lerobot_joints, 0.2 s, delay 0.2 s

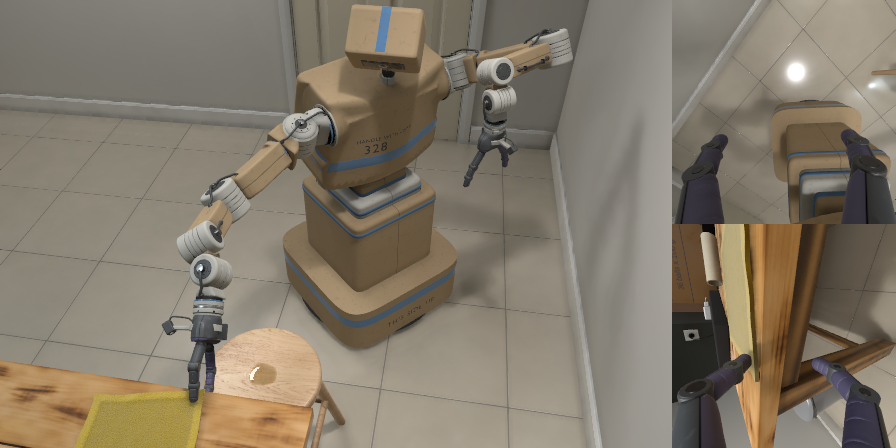R joints 85 72 -36 48 -46 -27 -106, 564 -806 715, 68 -52 -53, -42 32 -85, 69, tips 0 -45 146, 0 41 147. L joints 135 25 -90 126 -84 29 -77, 342 167 662, -1 0 -100, 0 -100 0, 126, tips 0 75 146, 0 -74 147. Torso joints 121. Camera 1243 -909 1701, -63 39 -67, 56 83 -4
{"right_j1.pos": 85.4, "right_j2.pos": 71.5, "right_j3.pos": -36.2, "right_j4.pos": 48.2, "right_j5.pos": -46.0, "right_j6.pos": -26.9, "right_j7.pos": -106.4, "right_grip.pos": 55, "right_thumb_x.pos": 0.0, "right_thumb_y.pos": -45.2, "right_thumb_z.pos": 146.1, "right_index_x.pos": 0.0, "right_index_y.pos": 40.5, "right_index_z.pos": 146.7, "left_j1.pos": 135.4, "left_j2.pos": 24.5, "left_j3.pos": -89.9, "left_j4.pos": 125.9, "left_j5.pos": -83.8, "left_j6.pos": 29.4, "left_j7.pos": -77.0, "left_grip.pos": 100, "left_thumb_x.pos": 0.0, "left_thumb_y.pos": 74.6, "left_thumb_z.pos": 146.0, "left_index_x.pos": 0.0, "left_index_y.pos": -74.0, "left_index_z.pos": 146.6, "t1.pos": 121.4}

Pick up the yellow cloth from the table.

{"right_j1.pos": 88.7, "right_j2.pos": 60.3, "right_j3.pos": -39.5, "right_j4.pos": 51.5, "right_j5.pos": -40.9, "right_j6.pos": -50.7, "right_j7.pos": -96.6, "right_grip.pos": 42, "right_thumb_x.pos": 0.0, "right_thumb_y.pos": -34.2, "right_thumb_z.pos": 145.1, "right_index_x.pos": 0.0, "right_index_y.pos": 40.5, "right_index_z.pos": 146.6, "left_j1.pos": 135.5, "left_j2.pos": 24.5, "left_j3.pos": -89.8, "left_j4.pos": 125.8, "left_j5.pos": -83.8, "left_j6.pos": 29.5, "left_j7.pos": -77.0, "left_grip.pos": 100, "left_thumb_x.pos": 0.0, "left_thumb_y.pos": 74.6, "left_thumb_z.pos": 146.0, "left_index_x.pos": 0.0, "left_index_y.pos": -74.0, "left_index_z.pos": 146.6, "t1.pos": 121.2}
